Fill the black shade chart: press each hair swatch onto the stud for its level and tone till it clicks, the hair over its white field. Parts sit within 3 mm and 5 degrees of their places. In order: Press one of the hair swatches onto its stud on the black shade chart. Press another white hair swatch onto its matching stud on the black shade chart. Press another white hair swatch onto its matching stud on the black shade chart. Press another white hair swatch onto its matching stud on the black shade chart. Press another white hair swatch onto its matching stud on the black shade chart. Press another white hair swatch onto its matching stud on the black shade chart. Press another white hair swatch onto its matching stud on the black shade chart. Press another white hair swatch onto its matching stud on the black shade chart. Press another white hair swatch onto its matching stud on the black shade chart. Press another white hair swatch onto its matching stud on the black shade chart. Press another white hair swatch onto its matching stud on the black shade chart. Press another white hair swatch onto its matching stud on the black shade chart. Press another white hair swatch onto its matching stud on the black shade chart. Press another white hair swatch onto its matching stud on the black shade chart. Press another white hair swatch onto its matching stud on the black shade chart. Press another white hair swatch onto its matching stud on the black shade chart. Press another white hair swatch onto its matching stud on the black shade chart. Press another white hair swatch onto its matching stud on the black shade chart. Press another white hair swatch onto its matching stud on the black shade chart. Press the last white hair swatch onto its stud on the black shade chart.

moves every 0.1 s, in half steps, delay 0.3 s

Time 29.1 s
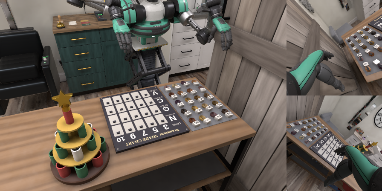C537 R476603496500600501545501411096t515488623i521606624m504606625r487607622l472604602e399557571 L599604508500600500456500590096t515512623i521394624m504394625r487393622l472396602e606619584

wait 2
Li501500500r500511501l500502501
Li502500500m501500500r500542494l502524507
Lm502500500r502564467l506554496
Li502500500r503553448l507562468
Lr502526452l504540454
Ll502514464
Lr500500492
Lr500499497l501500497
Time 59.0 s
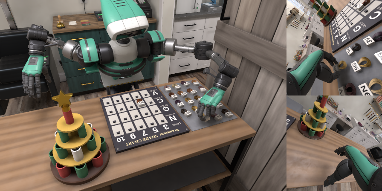C537 R390622427500600500497500400096t515488623i521606624m504606625r487607622l472604602e350596522 L569650415509599485584500554024t515472624i524433625m506432625r490460561l479460555e585616514

L387488500500508500500r500499497l500499498
L387492500500508500500
L388492498499506502500
L388492498499506502500r500499499l500499499e473486466
L387494500500506500500e468482463
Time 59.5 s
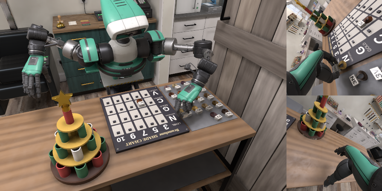C537 R390622427500600500497500400096t515488623i521606624m504606625r487607622l472604602e350596522 L542646415508598485587500549024t515472624i524433625m506432625r490459558l479460552e583612510

L387496500500508500500e463482460
L387500500500508500500
L390500499499508502500
L390500499499506502500
L388504498500506500500e443484458
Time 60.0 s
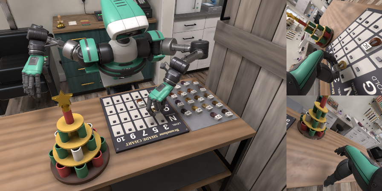C537 R390622427500600500497500400096t515488623i521606624m504606625r487607622l472604602e350596522 L512644414507599484590500544024t515472624i524433625m506432625r490458556l478458551e575609500

L390506499500508500500
L396512500499508502500
L410514499499506502500
L435520502500506500500
L458522501
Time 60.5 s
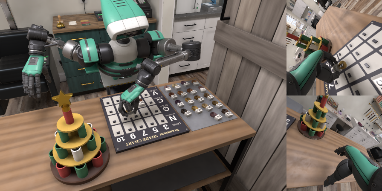C537 R390622427500600500497500400096t515488623i521606624m504606625r487607622l472604602e350596522 L482645414507599484593500537024t515472624i524433625m506432625r490458556l478458551e560606488

L479516500499502502500e489498496
Le499494502
hold
hold
L502502497498496499500t502491498i499506499m500504499r499499500
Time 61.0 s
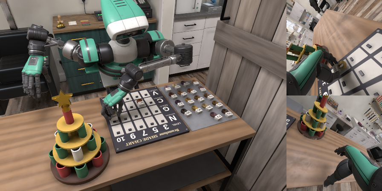C537 R390622427500600500497500400096t515488623i521606624m504606625r487607622l472604602e350596522 L467650414506599484594500534024t515472624i524433625m506432625r490458556l478458551e550607482

L503506495498492499500t502487497i499507498m499506498
L501508494500494500500i499508498
L500508493t502486497
L498512496
L500514500
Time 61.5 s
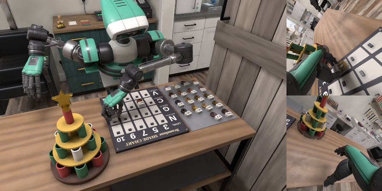C537 R390622427500600500497500400096t515488623i521606624m504606625r487607622l472604602e350596522 L467651413506598483593500536024t516472624i524434626m506433625r490457556l478458551e550606483

L501510503
hold
L500504500
hold
Lt501490498i499506499m500504499
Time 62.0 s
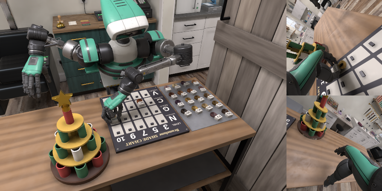C537 R390622427500600500497500400096t515488623i521606624m504606625r487607622l472604602e350596522 L467653412506598483593501537023t516472624i524434625m506433625r489457556l478458551e550608482

Lt500497499i500502499m500501499
L500502500t500501500i500499500m500499500
Lt500501500m500499500
L502500501t500502500i500498500m500498500
L502498501t500502500i500497500m500497500
L500492500t500506500i500494500m500494500r500501501l500501501
L498480499500500496500t500505500i500496500r500500503l500500503
L500470500502500489500m500498501r500501504l500501504
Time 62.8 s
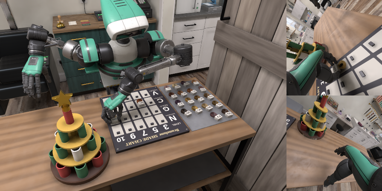C537 R390622427500600500497500400096t515488623i521606624m504606625r487607622l472604602e350596522 L467653412506598484593501537027t515474625i524432625m506431625r489457556l478458551e550608482

L515472502504500486500l501503504
L533482503506500485500r501503504l501502505
L533496503505500487500r501502504l501500503
L521506500503500490500l500499503
L510514499m501500500r500500502l500500502
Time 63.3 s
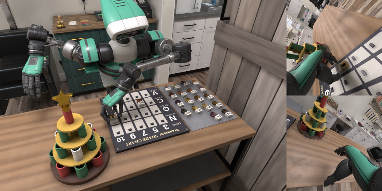C537 R390622427500600500497500400096t515488623i521606624m504606625r487607622l472604602e350596522 L468648412512598485593494537037t515479624i524427625m506426625r490458560l478460555e548604482

L503520499r500500502
L502534501
L503548499e502514497
L504548500l501500500
L509546501i501494503
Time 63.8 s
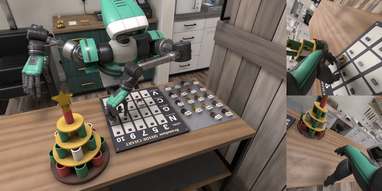C537 R390621427500600500497500400096t515488623i521606624m504606625r487607622l472604602e350596522 L473649412518597487592488537036t515479624i524429625m506427625r490460565l478461559e548604482

Li502492504
Li502490504
L512538500i503489504
L512508500i503488504
L516478500i504487504
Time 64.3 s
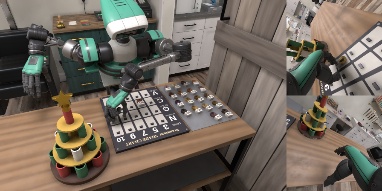C537 R390622427500600500497500400096t515488623i521606624m504606625r487607622l472604602e350596522 L472650412515598485592491537034t515479624i522433623m507427625r491460565l479461559e549605482

L536466502
L563462504499498497500i501498500e535482523
L587472509497496501500i498505499e558486536
L602484511499496502500i498507498
L608492509501496503500
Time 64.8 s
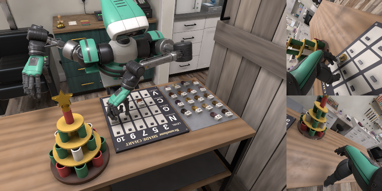C537 R391622426500600500497500400096t515488623i521606624m504606625r487607622l472604602e350597522 L476647412518598488592488537041t515479624i526420627m507427625r491460565l479461559e550603483

L607494506501494503500
L607496506499494502500e556510546
L606496508499496502500e553512549
L608496509498496503500e547514546
L608502509501494503500e543518546
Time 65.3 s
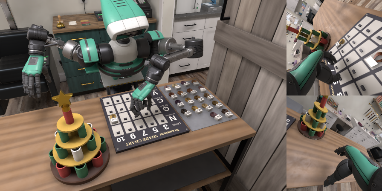C537 R390621427500600500497500400096t515488623i521606624m504606625r487607622l472604602e350597522 L502642414517598487591490541037t515479624i524427625m507427625r491460565l479461559e567604494

L607500506499494502500e536514542
L604500507499496502500e531516539
L606502508498496503500e527514537
L606502508498494503500
L608506509501494503500
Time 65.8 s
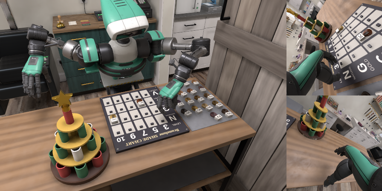C537 R390622427500600500497500400096t515488623i521606624m504606625r487607622l472604602e350596522 L530641416514598486589493545037t515479624i524427625m507427625r491460565l479461559e579608506

L606506508501496503500
L606506508499496502500
L606508508499494502500e509506517
L602508508499494502500e506502510
L593512507499494502500e503506506
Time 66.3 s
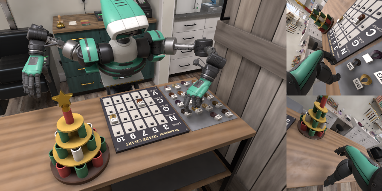C537 R390622427500600500497500400096t515488623i521606624m504606625r487607622l472604602e350596523 L559642418511598485587497549037t515479624i524427625m507427625r491460565l479461559e585612515

L575516506499496502500
L554516503499498502500
L527512502
hold
hold
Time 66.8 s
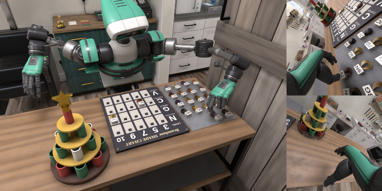C537 R391621427500600500497500400096t515488623i521606624m504606625r487607622l472604602e350596522 L584645420510598485585500553037t515479624i524427625m507427625r491460565l479461559e587614517

hold
hold
L500522500500498500500
L500542500t500497500i500502500m500503500
L500546500502498501500t500495500i500504500m500505500
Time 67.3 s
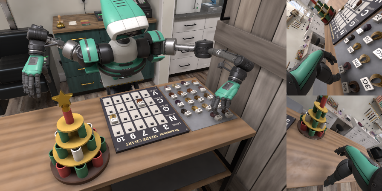C537 R390622427500600500497500400096t515488623i521606624m504606625r487607622l472604602e350596522 L587647420509598484585500553037t515479624i524427625m507427625r491460565l479461559e587615517

L500532500i500504500m500505500
L499518502t500495500i500504500m500506500
Lt500496500i500504500m500505500
Lt500496500i500504500
L500500500t500498499i499500500m500501499
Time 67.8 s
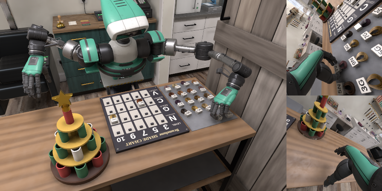C537 R391622427500600500497500400096t515488623i521606624m504606625r487607622l472604602e350596522 L587655420509599485584500554030t515476624i524430625m507431625r491460565l479461559e587619518

Lt500493498i499501499m499503498r499499499l500500499
Lt501491497i499502499m499504498r500500497l500500497
L500496500i500503499
L500482500r500500497
L495466501t500493499i500504500r500500497l501499498
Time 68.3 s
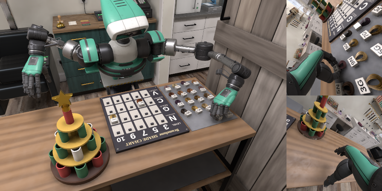C537 R390622427500600500497500400096t515488623i521606624m504606625r487607622l472604602e350596522 L587656420509598485584500554025t515474624i523433625m507434625r490460565l479461559e588619518

L471462511498502499500l501499498e505482515
L442466520i500504499r500500497l501499498e511484529
L420476528500504500500r500500497l500500498e512492535
L403482532501506503500e511494534
L398486533501506503500t500492498r500499498l500500498
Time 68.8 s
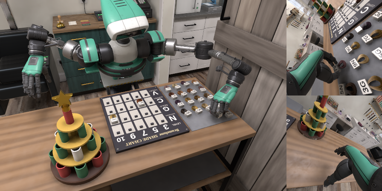C537 R391622426500600500497500400096t515488623i521606624m504606625r487607622l472604602e350596522 L585650421509598485585500553024t515473624i524433625m506434625r490460561l479460555e588617519

L395488534500506500500
L395492534500506500500
L395492534499506502500r499499499l500499499
L397492535501506503500e499488502
L397494535502508501500
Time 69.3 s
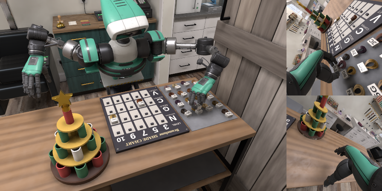C537 R390622427500600500497500400096t515488623i521606624m504606625r487607622l472604602e350596522 L560646429509598484587500550024t515473624i524433625m506434625r491459558l479460552e590615527

L395496534500508500500r500499499l500499499
L395498534499506502500
L395498534501506503500
L397500535502506501500e486480471
L395502534500506500500e484476468
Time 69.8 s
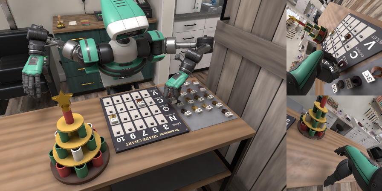C537 R390622427500600500497500400096t515488623i521606624m504606625r487607622l472604602e350596522 L532644439508598484590500544024t515473624i524433625m506434625r490458557l478458552e590613526

L395502534499506502500e478474462
L395506534499506502500
L398506533500506500500
L405512533500508500500
L416514530
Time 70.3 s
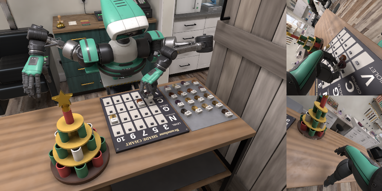C537 R390622427500600500497500400096t515488623i521606624m504606625r487607622l472604602e350596522 L504645448507598484592500540024t515473624i524433625m506434625r490458556l478458551e586608518

L437520521501506503500
L460522514
L482514508
hold
L500500500
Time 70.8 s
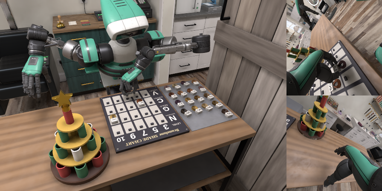C537 R390622427500600500497500400096t515488623i521606624m504606625r487607622l472604602e350596522 L481648456506598483594500535024t515473624i524433625m506434625r490458556l478458551e578603506

Le499494502
hold
hold
L501500498500506500500t500491498i499504499m500505499r500499500
L500502496500510500500t500487497i499506499m500507498
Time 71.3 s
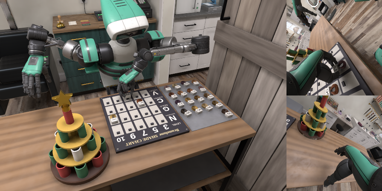C537 R390622427500600500497500400096t515488623i521606624m504606625r487607622l472604602e350596522 L479651456506598483594500534024t515473624i524433625m506434625r490458556l478458551e577603504

L500506493500508500500
L498510492t501486496
L499512495i499507498m500508497
L500514500
L501510503
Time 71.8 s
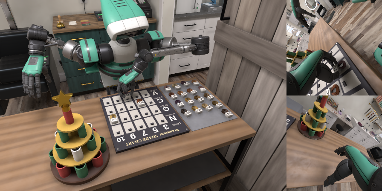C537 R390622427500600500497500400096t515488623i521606624m504606625r487607622l472604602e350597522 L479651456505598483596500529023t514472624i524433625m506434625r490457556l478458551e576605504

hold
hold
Lt501489497i500504499m500505498
L500500500t500496500i500501500m500502500
Lt500501500i500499500m500499500
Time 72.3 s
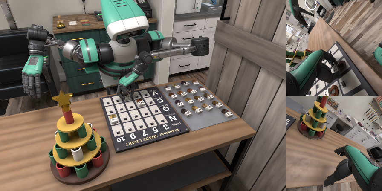C537 R390622427500600500497500400096t515488623i521606624m504606625r487607622l472604602e350597522 L478653455505598483596501529023t514473624i523434625m506435625r490457556l478458551e576606503

L500500500t500501500i500499500m500499500
L500498500t500502500i500498500m500498500
L500494500t500502500i500497500m500498500
L500482500500500496500t500504500i500495500m500494500r500501501l500501501
L502470501503500490500t501504500i500497500m500495500r500503503l500500503
L516472500505500487500i500498500r500502506l500501504
L532482497505500484500i500499500l501502506
L533496498505500487500r500500503e500486507
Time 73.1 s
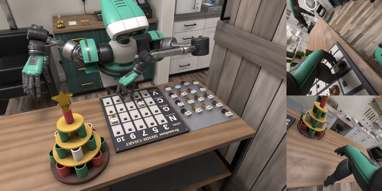C537 R391622427500600500497500400096t515488623i521606624m504606625r487607622l472604602e350597522 L479652455506598483596499529030t514476624i524430625m507431625r490457556l478458551e576605503

L522506499503500490500r500500502l500501502
L509512501r500500502l500500502
L502520501
L500528500r500500502
L503536499r500500502
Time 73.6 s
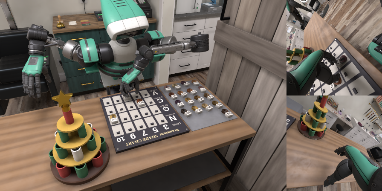C537 R390621427500600500497500400096t515488623i521606624m504606625r487607622l472604602e350596522 L485648455517598487595487529036t515479624i524428625m507427625r490460562l479460557e575601504

L506534501i501496502r500500502l501501501
L509532501i501493503
L509532501i502492504
Li502490504
L511526502i503489505
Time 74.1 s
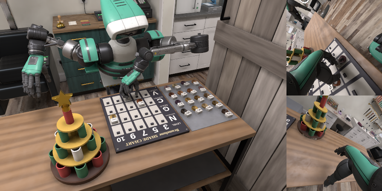C537 R390621427500600500496500400096t515488623i521606624m504606625r487607622l472604602e350596522 L484650455515598486595489529034t515479624i522432623m507427625r490460565l479460559e575602504

L511502502i503488504
L514478499i503487504
L537466491i503489502e511490518
L565462484i501498500e526498536
L590474480497500501500i499506498e537514549
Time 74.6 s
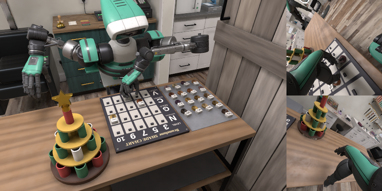C537 R390622427500600500497500400096t515488623i521606624m504606625r487607622l472604602e350596522 L485650455515598487595489529035t515479624i523430626m507427625r490460566l479461560e576603504

L605486475i498507498e541526553
L610490473499502502500e536524553
L610494473499502502500i499502499
L608496472499500502500
L608496472498500503500
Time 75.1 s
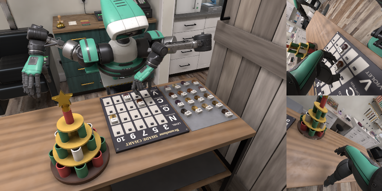C537 R390621427500600500497500400096t515488623i521606624m504606625r487607622l472604602e350596523 L503643450516598486595488529038t515479624i525425626m507427625r490460566l479461560e583605514

L609498475e515514534
L609498475497500501500
L608498472497500501500
L610502473499500502500
L610502473499500502500
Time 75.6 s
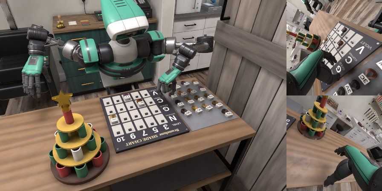C537 R390621427500600500497500400096t515488623i521606624m504606625r487607622l472604602e350597522 L532642443513598485596492528037t515479624i524427625m507427625r490460566l479461560e589611525

L607504474499500502500e499504497
L607504474496500502500e497500489
L607502474e494500478
L607506474499500502500e489502471
L607508474499500502500e484500459
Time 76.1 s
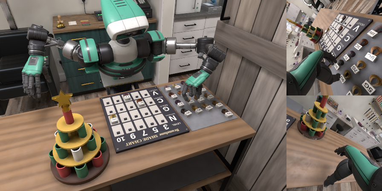C537 R390621427500600500497500400096t515488623i521606624m504606625r487607622l472604602e350596522 L561642436510598483596495528037t515479624i524427625m507427625r490460566l479461560e590614527

L603510474497500501500e480500451
L595512476497500501500e472496440
L575516481
L554516487500500500500
L527512493
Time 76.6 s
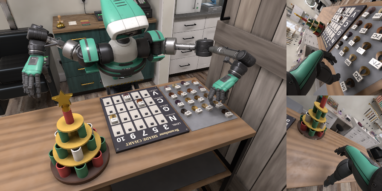C537 R390621427500600500497500400096t515488623i521606624m504606625r487607622l472604602e350596523 L589643429507598481596499527037t515479624i524427625m507427625r490460566l479461560e587614518

hold
hold
L500498500
hold
hold
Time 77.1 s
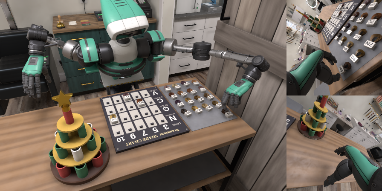C537 R390622427500600500497500400096t515488623i521606624m504606625r487607622l472604602e350596522 L601646426505598480596500527037t515479624i524427625m507427625r490460566l479461560e581614507

L500522500
L501544498501500503500t500498500i500502500m500503500
L501548498t500495500i500504500m500505500
L499534497m500505500
L500516500t500496500i500504500m500505500
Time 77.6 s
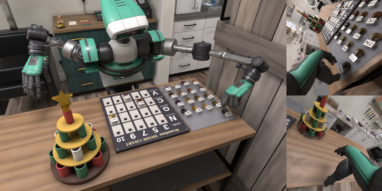C537 R390622427500600500497500400096t515488623i521606624m504606625r487607622l472604602e350596522 L601649426506598480596500527037t515479624i524427625m507427625r490460566l479461560e581614507

L499504502t500496500i500504500m500505500
Lt500496500i500504500
Lt500499500i500499500m500501499
Lt500495499i500501500m500502499r500500499l500500499
Lt501491498i500502499m499504498r500500497l500500497
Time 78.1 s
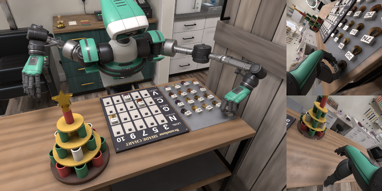C537 R390622427500600500497500400096t515488623i521606624m504606625r487607622l472604602e350596522 L601655425505598480596501527026t515474625i524433625m507434626r490460566l479461560e582618508

L500498500
L500482500t501491498i499504499m500506498r500500497l501500497
L496466500r500500497l501499497
L471460495500498500500t500492498
L439464490r500500497l500500498
L413472487r500500497l500500498e519492532
